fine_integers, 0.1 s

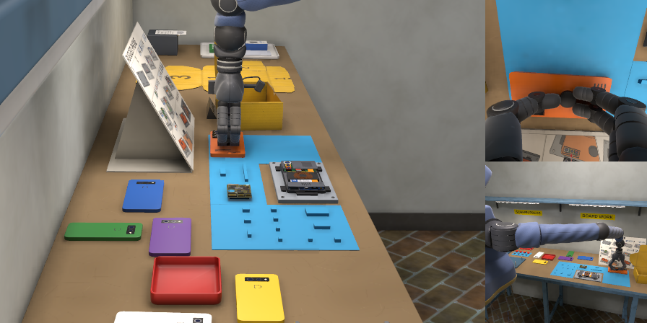R 951 -595 15, 0 1 -100, -26 97 1, 19, tips 0 -20 158, 15 20 160, -15 21 160. Base. Camera 514 1229 622, 20 -92 -33, -97 -22 3
95078,-59476,1501,4124,-31133,-102,1852,0,-2024,15782,1517,2010,15979,-1517,2145,16045,0,0,0

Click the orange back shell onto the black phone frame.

95055,-59512,2193,4122,-31134,-98,386,0,-547,14972,1517,610,15279,-1517,639,15325,2,1,-1
